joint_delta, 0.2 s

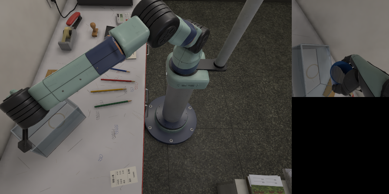R joints -52 50 -18 50 -33 72 40, 607 368 982, -1 -51 -86, 100 -1 0, 64, tips 15 9 124, 21 87 126, 4 89 125, -13 85 122, -28 84 109. Camera 216 632 1529, 1 -49 -87, -100 -2 0

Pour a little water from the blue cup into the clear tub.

R489532488468478535483485t501537492i499480498m500486498r500495499l500500500
